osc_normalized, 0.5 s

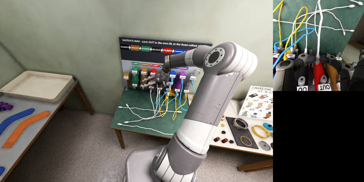R 642 -119 1039, 17 15 -97, 15 97 17, 8, tips 0 -19 157, 30 126 156, 0 12 160, -30 126 156. Base. Head -8 48. Camera 18 145 1712, 66 -9 -74, -14 -99 0

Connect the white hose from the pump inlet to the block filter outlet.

[0.178, -0.297, 0.049, 0.007, 0.000, -0.193, 1.00, 0.000, 0.000, 0.000, 0.000, 0.000, 0.000, 0.000, 0.000, 0.000, 0.000, 0.000, 0.000, 0.000, 0.000, 0.000, 0.000, 0.000]
